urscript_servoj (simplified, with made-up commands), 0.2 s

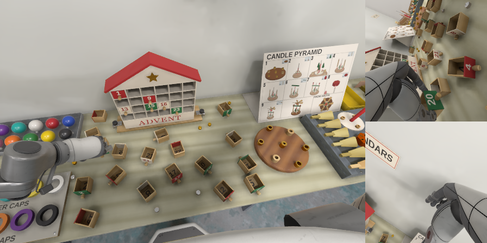R joints 84 76 -32 91 -98 103 -149, 579 -324 581, 0 0 -100, 100 0 0, 104, tips 9 -10 133, 25 112 135, 7 113 135, -11 113 131. L joints 56 79 -105 129 -21 -21 43, 477 222 88, 53 6 -85, -11 99 0, 25, tips 14 -21 134, 16 -77 135, 7 -48 68, -11 -47 60. Torso joints 748. Base. Camera 127 -13 659, 59 -11 -80, -18 -98 0
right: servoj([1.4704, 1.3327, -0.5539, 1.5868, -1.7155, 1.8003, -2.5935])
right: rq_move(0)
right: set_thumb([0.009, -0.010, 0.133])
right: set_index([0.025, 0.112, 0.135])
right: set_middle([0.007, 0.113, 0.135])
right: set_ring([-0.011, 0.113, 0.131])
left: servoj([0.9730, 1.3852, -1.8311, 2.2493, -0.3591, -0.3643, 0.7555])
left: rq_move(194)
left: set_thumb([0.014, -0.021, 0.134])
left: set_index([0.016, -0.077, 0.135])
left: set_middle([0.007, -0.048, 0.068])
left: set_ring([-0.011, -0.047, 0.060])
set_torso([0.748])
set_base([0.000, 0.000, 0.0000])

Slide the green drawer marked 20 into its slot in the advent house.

right: servoj([1.4695, 1.3335, -0.5533, 1.5867, -1.7145, 1.7996, -2.5939])
left: servoj([1.1590, 1.2717, -1.9404, 2.2319, -0.1886, -0.3407, 0.6855])
left: rq_move(230)
left: set_thumb([0.014, -0.036, 0.131])
left: set_index([0.018, -0.062, 0.132])
set_base([0.000, 0.000, -0.0004])
